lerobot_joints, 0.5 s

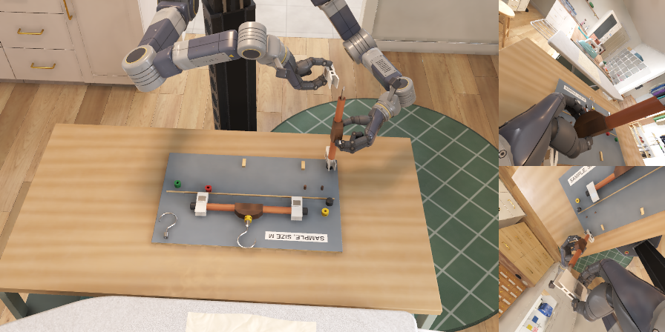R joints 28 92 -67 83 114 -73 145, 493 40 374, -2 100 -9, 3 -9 -100, 24, tips 16 28 124, 24 67 125, 7 66 125, -10 43 56, -22 42 51. L joints 48 39 -54 73 101 -70 20, 537 83 163, -28 -94 -17, -94 24 25, 34, tips 15 -22 124, 23 -72 125, 6 -70 125, -10 -43 56, -22 -42 51. Torso joints 589. Base. Camera 1444 -514 1266, -61 22 -76, 34 94 0
{"right_j1.pos": 27.9, "right_j2.pos": 91.5, "right_j3.pos": -67.0, "right_j4.pos": 83.5, "right_j5.pos": 114.1, "right_j6.pos": -73.5, "right_j7.pos": 145.3, "right_grip.pos": 25, "right_thumb_x.pos": 15.7, "right_thumb_y.pos": 27.7, "right_thumb_z.pos": 123.9, "right_index_x.pos": 23.6, "right_index_y.pos": 66.6, "right_index_z.pos": 125.0, "right_middle_x.pos": 7.0, "right_middle_y.pos": 66.4, "right_middle_z.pos": 125.4, "right_ring_x.pos": -10.0, "right_ring_y.pos": 43.4, "right_ring_z.pos": 55.8, "right_little_x.pos": -21.8, "right_little_y.pos": 41.6, "right_little_z.pos": 50.6, "left_j1.pos": 48.1, "left_j2.pos": 39.1, "left_j3.pos": -53.5, "left_j4.pos": 72.7, "left_j5.pos": 101.3, "left_j6.pos": -69.8, "left_j7.pos": 20.0, "left_grip.pos": 36, "left_thumb_x.pos": 14.6, "left_thumb_y.pos": -21.7, "left_thumb_z.pos": 124.1, "left_index_x.pos": 23.1, "left_index_y.pos": -71.9, "left_index_z.pos": 125.0, "left_middle_x.pos": 6.2, "left_middle_y.pos": -70.2, "left_middle_z.pos": 125.0, "left_ring_x.pos": -9.9, "left_ring_y.pos": -42.9, "left_ring_z.pos": 55.7, "left_little_x.pos": -21.9, "left_little_y.pos": -42.1, "left_little_z.pos": 50.7, "t1.pos": 589.0, "forward.pos": 0.0, "left.pos": 0.0, "turn_left.pos": 0.0}

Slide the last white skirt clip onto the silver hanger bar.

{"right_j1.pos": 23.9, "right_j2.pos": 88.4, "right_j3.pos": -69.2, "right_j4.pos": 83.7, "right_j5.pos": 111.1, "right_j6.pos": -65.0, "right_j7.pos": 149.1, "right_grip.pos": 10, "right_thumb_x.pos": 17.3, "right_thumb_y.pos": 51.0, "right_thumb_z.pos": 115.9, "right_index_x.pos": 22.5, "right_index_y.pos": 55.4, "right_index_z.pos": 121.4, "right_middle_x.pos": 6.0, "right_middle_y.pos": 52.5, "right_middle_z.pos": 119.5, "right_ring_x.pos": -10.3, "right_ring_y.pos": 42.8, "right_ring_z.pos": 56.0, "right_little_x.pos": -21.4, "right_little_y.pos": 41.6, "right_little_z.pos": 50.6, "left_j1.pos": 48.1, "left_j2.pos": 39.1, "left_j3.pos": -53.6, "left_j4.pos": 72.9, "left_j5.pos": 101.2, "left_j6.pos": -69.8, "left_j7.pos": 20.2, "left_grip.pos": 20, "left_thumb_x.pos": 16.2, "left_thumb_y.pos": -41.5, "left_thumb_z.pos": 119.2, "left_index_x.pos": 22.7, "left_index_y.pos": -61.0, "left_index_z.pos": 122.3, "left_middle_x.pos": 5.8, "left_middle_y.pos": -61.5, "left_middle_z.pos": 121.9, "left_ring_x.pos": -10.0, "left_ring_y.pos": -43.1, "left_ring_z.pos": 55.7, "left_little_x.pos": -21.2, "left_little_y.pos": -41.3, "left_little_z.pos": 51.3, "t1.pos": 588.3, "forward.pos": 0.2, "left.pos": 0.1, "turn_left.pos": 0.0}
